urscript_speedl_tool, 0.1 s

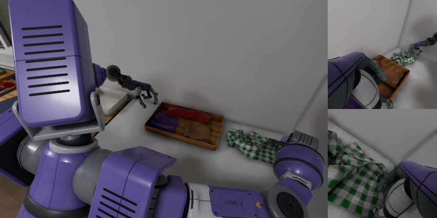R 499 646 473, 5 100 -2, 54 -1 84, 28, tips 15 25 124, 24 68 125, 6 68 125, -10 40 66. L -84 483 671, 36 73 -58, -87 4 -49, 40, tips 15 -19 124, 24 -74 125, 6 -75 125, -10 -40 66. Base. Camera 1468, -2 61 79, 100 3 0

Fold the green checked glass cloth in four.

speedl(in_tool([-0.004, 0.002, 0.017, 0.00, 0.00, 0.00]), a=5) # right
rq_move(179) # right
set_thumb([0.000, 0.000, 0.000]) # right
set_index([0.000, 0.000, 0.000]) # right
set_middle([0.000, 0.000, 0.000]) # right
set_ring([0.000, 0.000, 0.000]) # right
speedl(in_tool([0.000, 0.000, 0.000, 0.08, 0.07, -0.02]), a=5) # left
rq_move(149) # left
set_thumb([0.000, 0.000, 0.000]) # left
set_index([0.000, 0.000, 0.000]) # left
set_middle([0.000, 0.000, 0.000]) # left
set_ring([0.000, 0.000, 0.000]) # left
set_base([0.000, 0.000, 0.00])
